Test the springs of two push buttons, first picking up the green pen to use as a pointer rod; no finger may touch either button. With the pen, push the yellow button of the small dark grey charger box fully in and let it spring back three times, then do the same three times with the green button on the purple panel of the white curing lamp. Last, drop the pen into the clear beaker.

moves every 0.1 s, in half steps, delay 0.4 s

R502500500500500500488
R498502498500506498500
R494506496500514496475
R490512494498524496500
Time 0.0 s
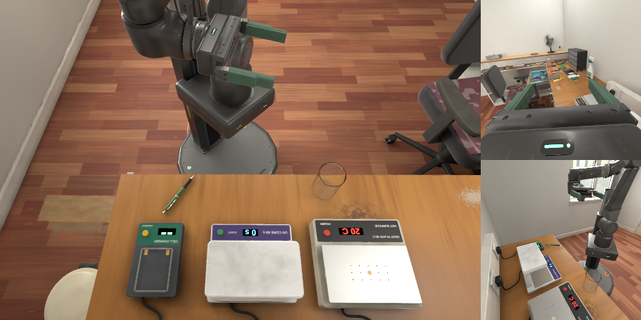C561 R517581345597507477477498403110e494536437

R486514492498532494463
R484516490498536492500
R482520488500538494486
R480522488500538494500
R478522490500538494488
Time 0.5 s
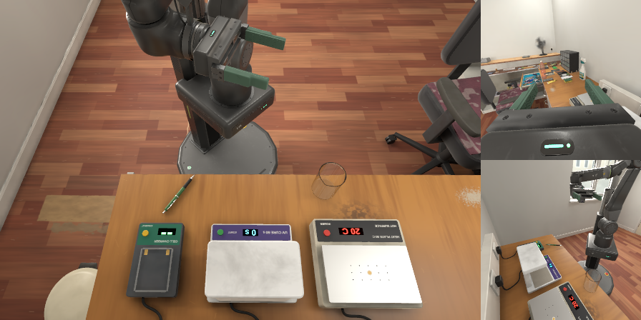C561 R515583344593504465465498407085e495537440

R476522490500538496500
R474524490502538496487
R474526492504538496500
R472528492504538496500
R470530492504536498500
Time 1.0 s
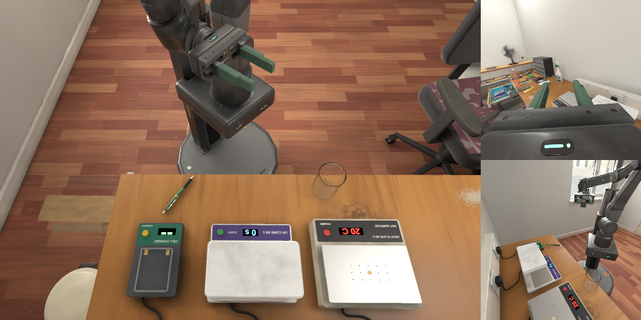C561 R510588341575498434434501424049e501538449

R468534491508536498500
R466536491510536496500
R466540493512536496500
R464544493514536498500
R464546495516534498500
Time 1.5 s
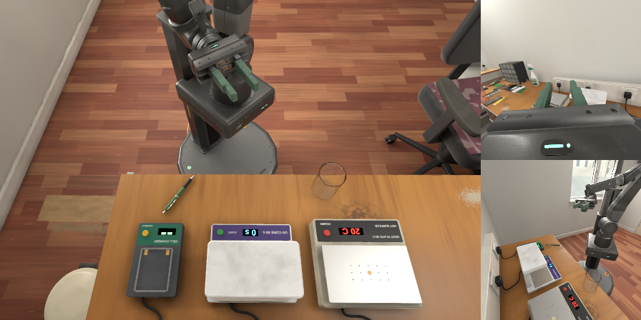C561 R502596338549499413413505451036e506541458

R462548497518534498500
R462550497522532498500
R464552499524530496500
R464556499524528496500
R464558499526528496500
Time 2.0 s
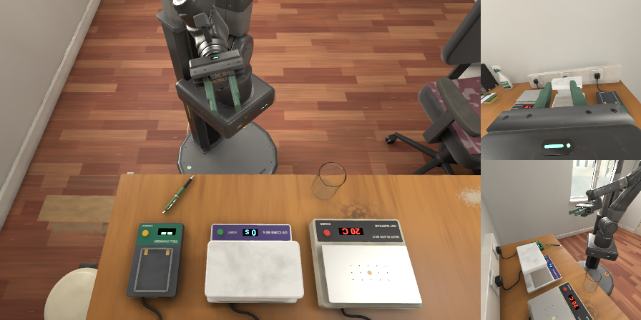C561 R491609337515511402402513487036e505543464

R464558499528528498500
R466560501528526498500
R466562501528524498500
R466564501530524498500
R466568501530524498500
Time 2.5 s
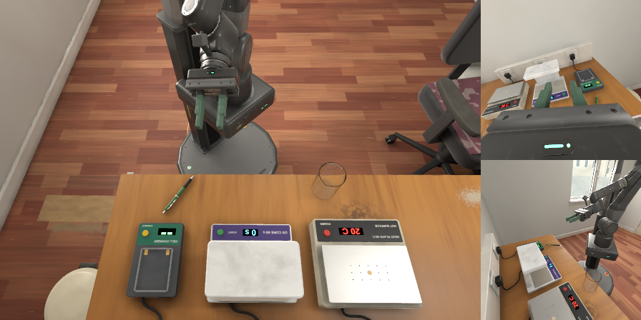C561 R481623337489534407403515517036e500541461

R466574499528524500500
R462582495528526502500
R462586487524522504500
R464596483520518504500
R474580480
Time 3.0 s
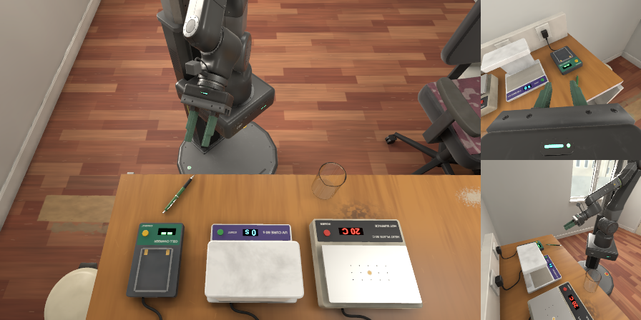C561 R472640338473556422409510539036e495538449

R486554484504504500500
R496526494
R500508500500500500500
hold
hold
